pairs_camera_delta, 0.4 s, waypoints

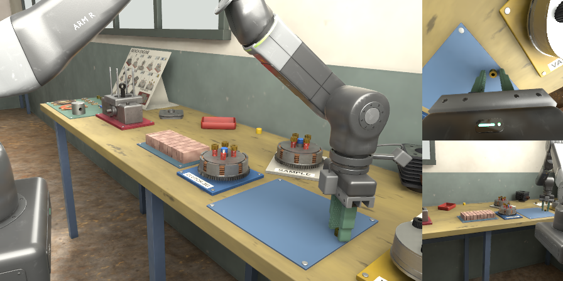R 239 164 628, -2 95 31, 6 31 -95, 30. Base. Camera 360, 2 -95 -31

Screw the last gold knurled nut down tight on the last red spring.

position x=+0 y=+0 z=+0 rotation rx=+0.0 ry=+0.5 rz=+0.2 grip=-30 | base forward=+0 left=+0 turn_left=+0.0
